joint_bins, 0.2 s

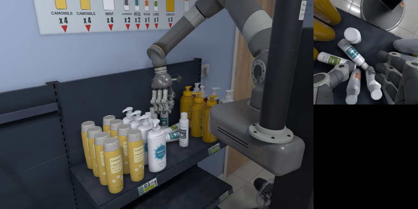R joints 18 47 41 98 -55 72 -107, 568 102 214, -18 -7 -98, -58 82 5, 49, tips 0 -39 176, 30 34 178, 0 34 178, -30 34 178. Torso joints 892. Base. Camera -368 568 601, 86 -38 -33, -41 -91 -3

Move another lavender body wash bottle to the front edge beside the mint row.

128 129 129 127 130 128 130 81 128 129 128 128 129 129 128 129 128 128 129 127 128 128 128 128
